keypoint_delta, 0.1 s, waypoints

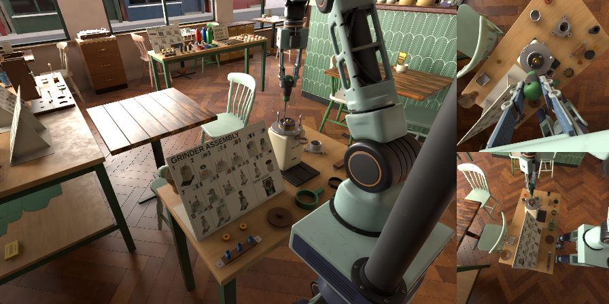R 215 331 945, 1 100 -3, 100 0 5, 32. Base. Camera 734, -2 57 82, 100 3 0

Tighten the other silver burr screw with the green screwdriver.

R500500500532500502469500498 B500499500
